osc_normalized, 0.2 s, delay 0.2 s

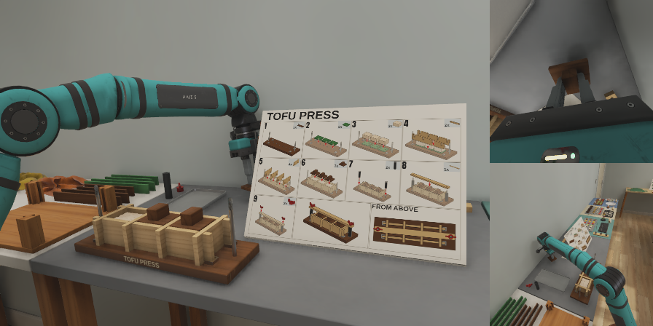R 908 -148 914, -3 -18 -98, 98 -18 0, 25. Base. Camera 126 -773 1185, 75 63 -22, 63 -77 -7

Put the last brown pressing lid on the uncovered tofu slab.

[-0.253, 0.091, 0.072, -0.005, -0.003, -0.193, 0.73, 0.000, 0.000, 0.000]
